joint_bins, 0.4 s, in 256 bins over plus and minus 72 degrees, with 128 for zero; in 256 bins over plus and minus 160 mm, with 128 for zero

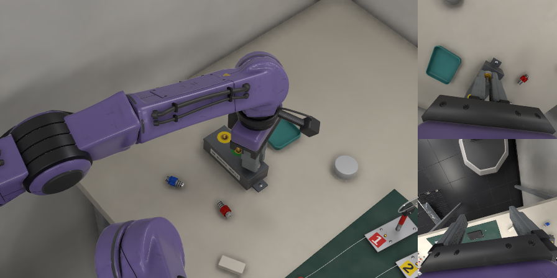R joints 140 26 69 115 105 93 -132, 357 -34 198, 0 0 -100, 0 100 0, 94. L joints 102 -7 -12 24 41 -91 146, 702 202 48, 5 0 -100, -89 -46 -4, 15. Torso joints 643. Camera 220 -324 1021, 36 49 -79, 84 -55 4

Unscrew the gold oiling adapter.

128 128 128 128 128 128 128 255 128 128 128 127 128 128 127 81 128
